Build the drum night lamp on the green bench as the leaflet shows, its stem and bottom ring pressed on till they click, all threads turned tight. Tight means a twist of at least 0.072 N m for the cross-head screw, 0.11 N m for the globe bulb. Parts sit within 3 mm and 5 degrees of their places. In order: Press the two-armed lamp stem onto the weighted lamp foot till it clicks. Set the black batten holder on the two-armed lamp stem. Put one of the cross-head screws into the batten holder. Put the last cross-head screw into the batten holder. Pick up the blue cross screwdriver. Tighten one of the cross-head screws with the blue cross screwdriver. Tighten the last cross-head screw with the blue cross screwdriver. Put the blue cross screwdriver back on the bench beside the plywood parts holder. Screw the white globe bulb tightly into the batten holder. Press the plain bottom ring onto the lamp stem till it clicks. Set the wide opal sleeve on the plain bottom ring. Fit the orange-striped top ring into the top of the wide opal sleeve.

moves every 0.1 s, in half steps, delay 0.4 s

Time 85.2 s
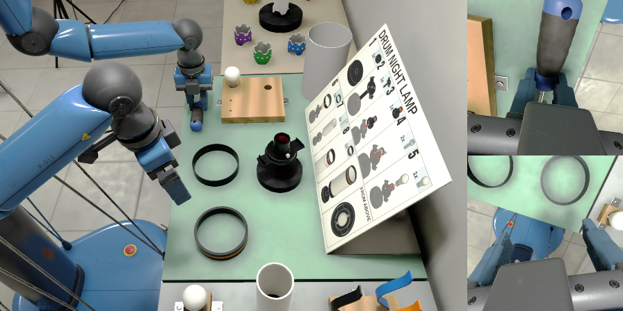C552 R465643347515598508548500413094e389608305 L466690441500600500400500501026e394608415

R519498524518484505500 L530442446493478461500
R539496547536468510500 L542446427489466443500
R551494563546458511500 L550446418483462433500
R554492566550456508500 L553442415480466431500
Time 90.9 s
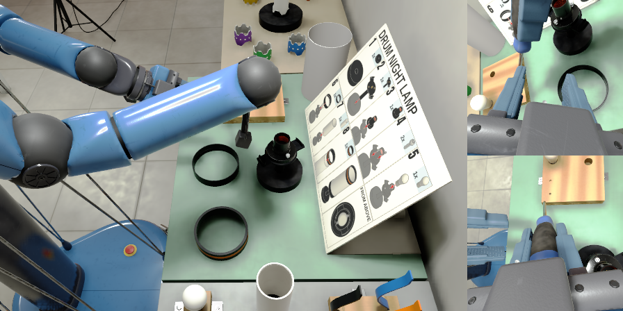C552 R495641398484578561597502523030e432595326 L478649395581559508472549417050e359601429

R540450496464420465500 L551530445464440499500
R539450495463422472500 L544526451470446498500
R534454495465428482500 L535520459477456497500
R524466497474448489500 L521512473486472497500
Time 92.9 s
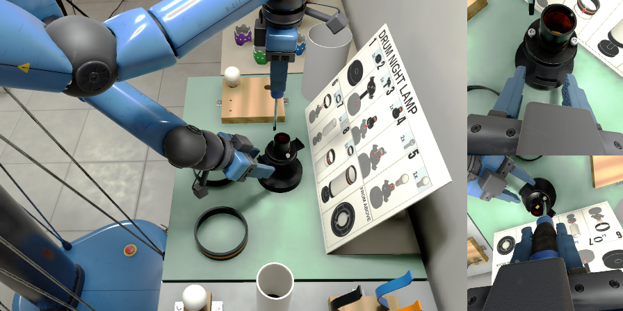C552 R515623389499600500512500599030e449573345 L508672377561571536551500414050e410604399

hold
hold
hold
hold
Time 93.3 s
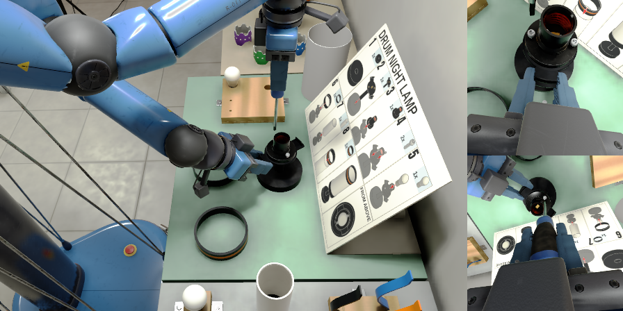C552 R515623389499600500512500599030e449573345 L508672378561571536551500414028e410604399

hold
R499516502
R499532502
R497534501
R498526499
R500518500
R500512500
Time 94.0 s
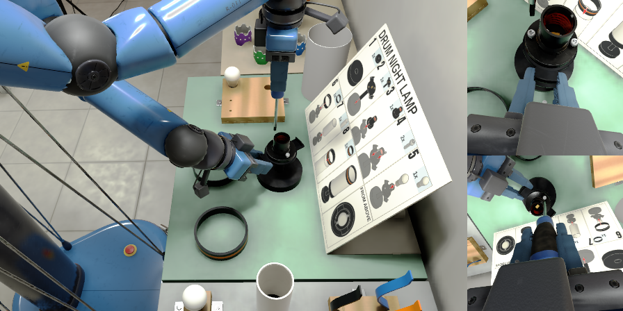C552 R515625389499600500512500599030e449573345 L508672378561571536551500414028e410604399

R500512500
R500514500
hold
hold
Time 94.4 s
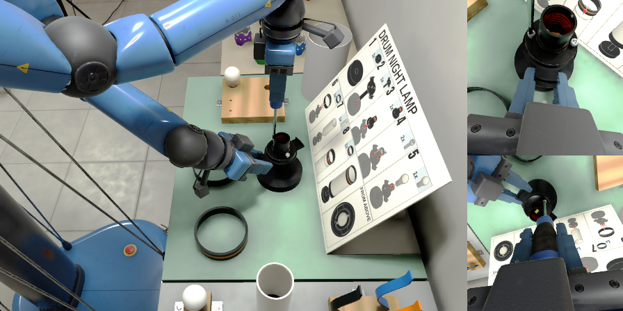C552 R515631389499600500512500599030e449573345 L508672378561571536551500414028e410604399

R500514500501548498500
R500512500501598498500
R500512500501616498500
R500512500501618498500
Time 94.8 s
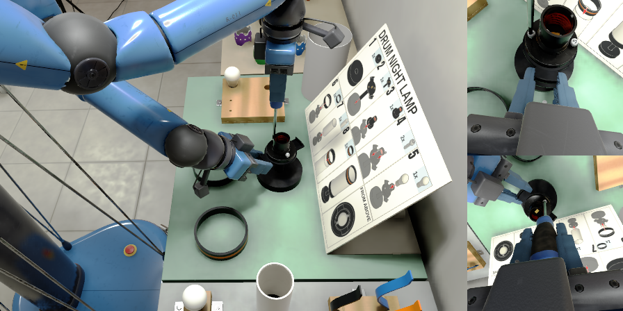C552 R515631389499600500512500599030e449572345 L508672378561571536551500414028e410604399

R500512500501616498500
R502512501501616498500
R502512501501618498500
R502512501501618498500
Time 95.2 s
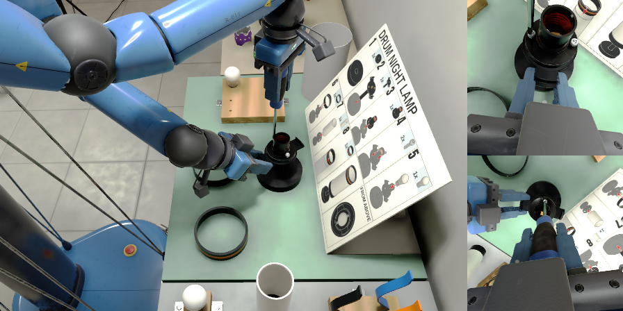C552 R515631389499600500565501576030e449573345 L508672378561571536551500414028e410604399

R502512501501618498500
R503512499499616497500
R503512499499616497500
R501512498499618497500
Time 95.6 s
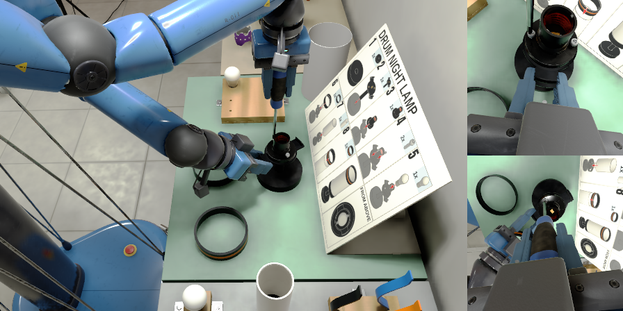C552 R515631389499600500600501498030e449573345 L508672378561571536551500414028e410604399

R501512498499618497500
R501512498499618497500
R501512498498616499500
R501512498498616499500
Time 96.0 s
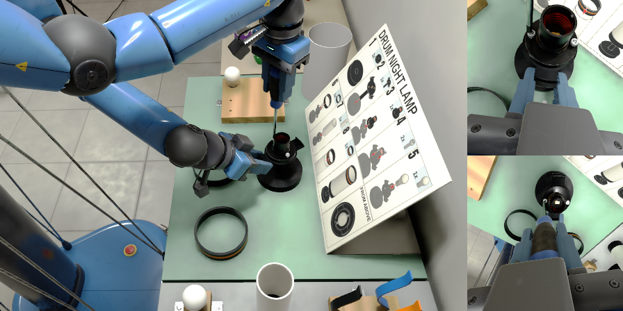C552 R515631389499600500562500421030e449573345 L508672378561571536551500414028e410604399

R499512497498618499500
R499512497498618499500
R499512497498618499500
R499512497497616501500
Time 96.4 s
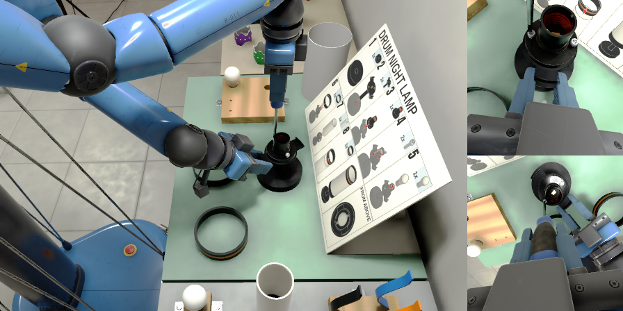C552 R515631389500600500478500402030e449573345 L508672378561571536551500414028e410604399

R499512497497616501500
R497510496500610500500
R496500498500568500500
R496488498499516502500
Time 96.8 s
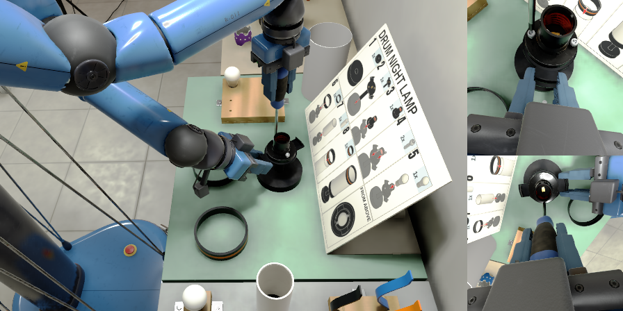C552 R515631389500600500410500456030e449573345 L508672378561571536551500414028e410604399

R500486500499456502500
R500490500500408500500
R498496499500388500500
R500498500500384500500
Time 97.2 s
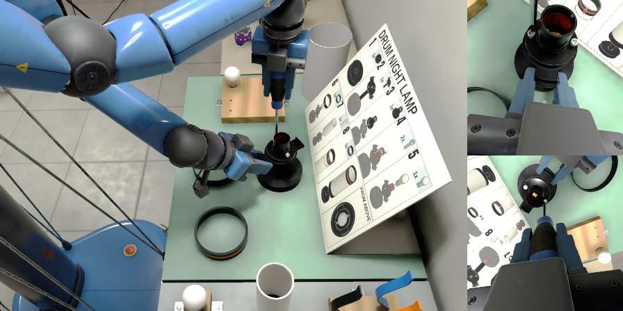C552 R515631389500600500404500526030e449573345 L508672378561571536551500414028e410604399

R502498501500386500500
R500498500500386500500
R500498500500384500500
R500500500500384500500
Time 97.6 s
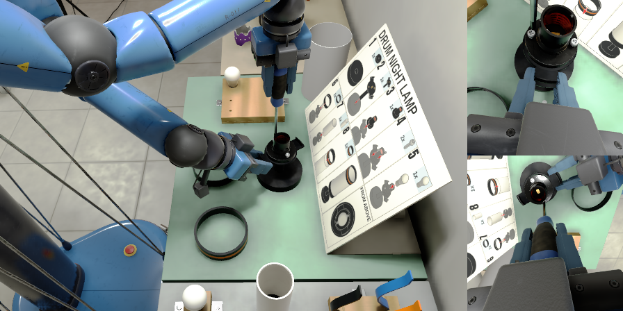C552 R515629389499600499405499470030e449573345 L508672378561571536551500414028e410604399

R500500500500384500500
R498498499500384500500
R500498500500384500500
R500498500500384500500
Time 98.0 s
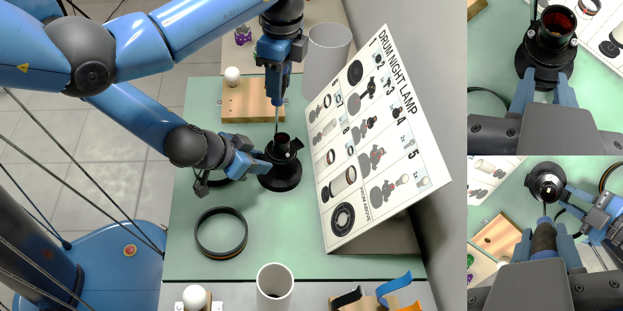C552 R515629389500600499463499407030e448573345 L508672378561571536551500414028e410604399

R500498500500384500500
R500500500500384500500
R500500500500386500500
R500498500500386500500
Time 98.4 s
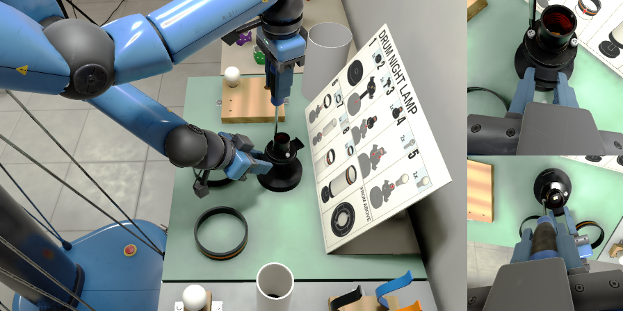C552 R515629389501600500549499413030e448574345 L508672378561571536551500414028e410604399

R497498501500384500500
R497498501500384500500
R500498500500384500500
R500498500500384500500
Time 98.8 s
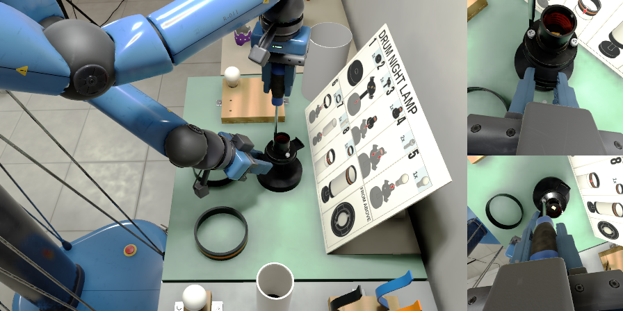C552 R515629389501600501598499482030e448574344 L508672378561571536551500414028e410604399

R500498500500384500500
R500498500500394500500
R500498500500434500500
hold
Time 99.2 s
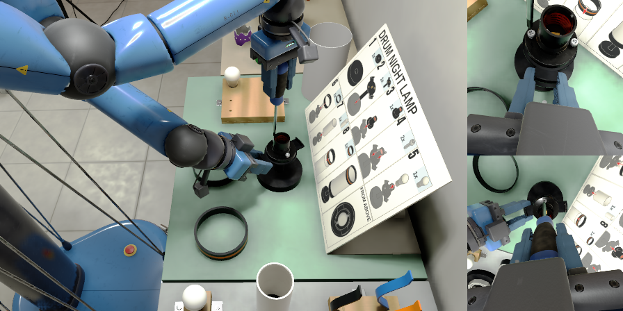C552 R515628389500600501576500566030e448574345 L508672378561571536551500414028e410604399

R500500500500496500500
hold
hold
R498514499
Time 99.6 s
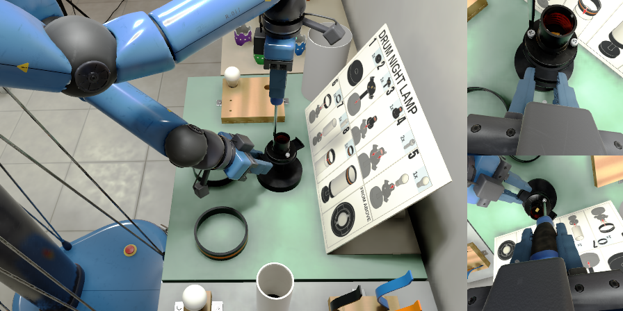C552 R515628389499600500513500599030e449573345 L508672378561571536551500414028e410604399

R498526499502508501500
R500520500502550501500
R500512500501594498500
R500512500501612498500
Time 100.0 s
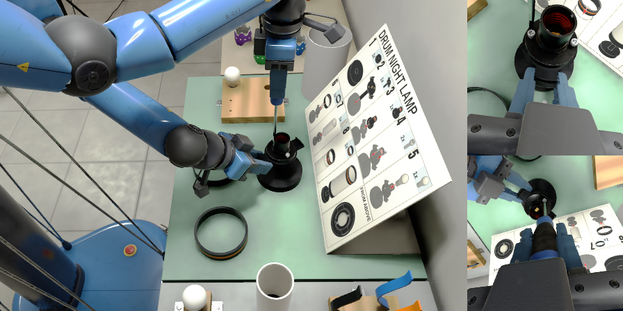C552 R515629389499600500511500599030e449573345 L508672378561571536551500414028e410604399

R502512501501610498500
R502512501501584498500
R502512501501556498500
R502512501501542498500
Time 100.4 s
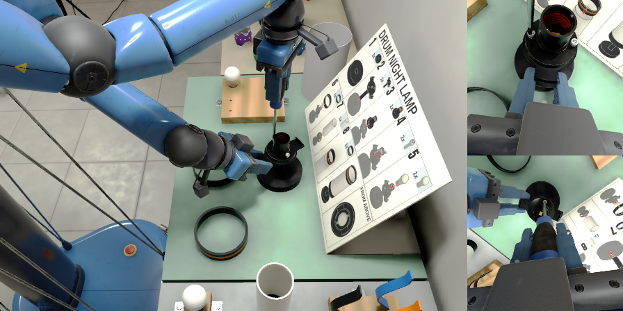C552 R515631389499600501556500583030e449573345 L508672378561571536551500414028e410604399

R502512501501540498500
R502512501502540496500
R502512501502544496500
R502512501502572496500
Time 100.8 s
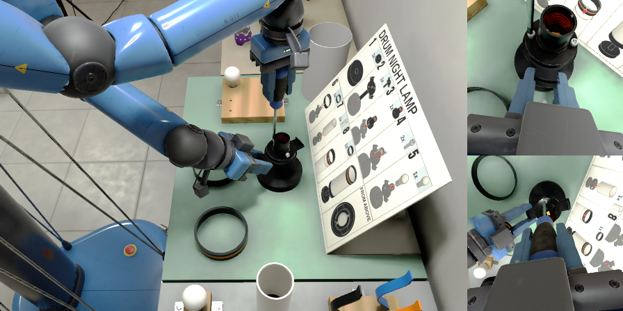C552 R515631389499600500592500540030e449573345 L508672378561571536551500414028e410604399

R503512499501602498500
R503512499501614498500
R503512499501616498500
R503512499499618497500
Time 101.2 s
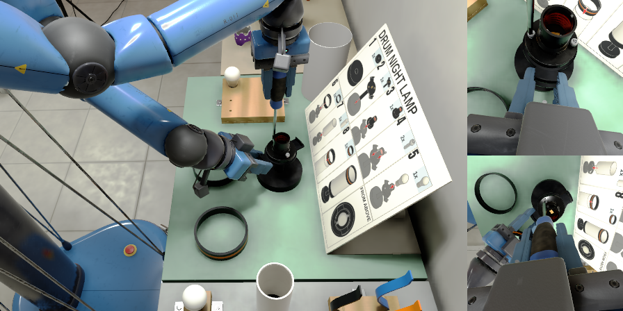C552 R515631389500600500600500506030e448573345 L508672378561571536550500414028e410604399

R503512499499618497500
R501512498499616497500
R501512498499616497500
R501512498499618497500
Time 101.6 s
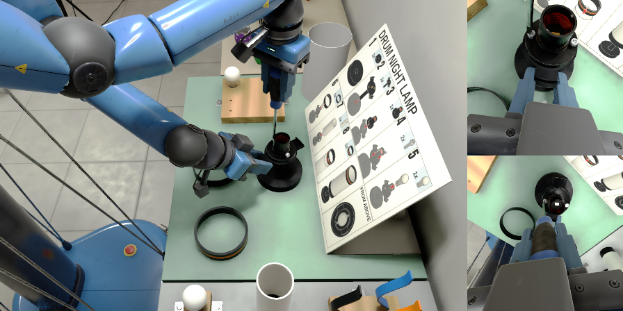C552 R515631389500600500570500429030e449573345 L508672378561571536550500414028e410604399

R501512498497618496500
R501512498496616498500
R502512496498616499500
R502512496499618497500
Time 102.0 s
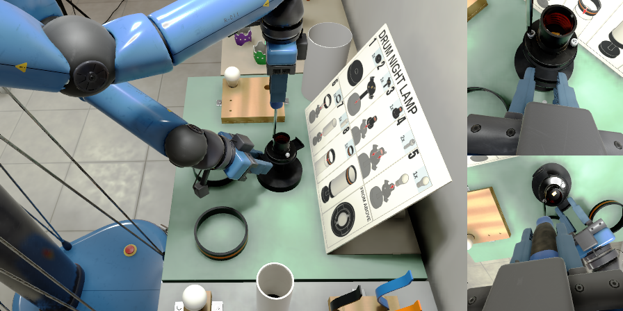C552 R515631389500600500489500401030e449573345 L508672378561571536550500414028e410604399

R500512496496618498500
R499512497496616498500
R499510497498610499500
R500498496498568499500
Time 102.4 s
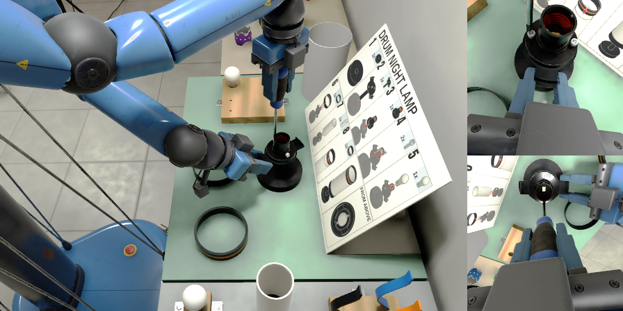C552 R515631389499600500416499446030e449572345 L508672378561571536550500414028e410604399

R499488497497516501500
R500486500500456500500
R498492499500408500500
R498498499500388500500
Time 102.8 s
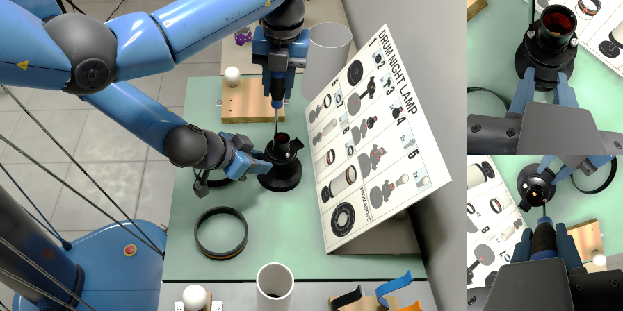C552 R515631389499600500403499524030e449572345 L508672378561571536550500414028e410604399

R500496500500390500500
R500498500500418500500
R500500500500446500500
R500498500500458500500
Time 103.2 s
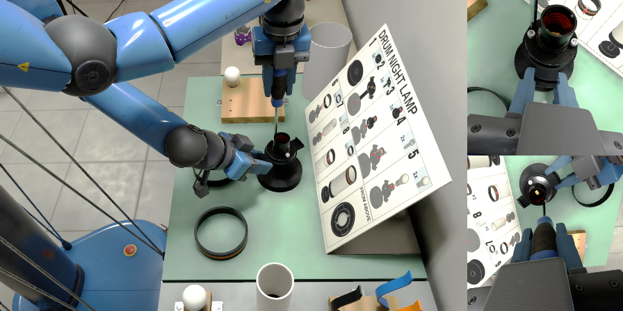C552 R515629389499600499402499481030e449573345 L508672378561571536551500414028e410604399

R500498500500462500500
R500500500500464500500
R500500500500456500500
R500498500500428500500
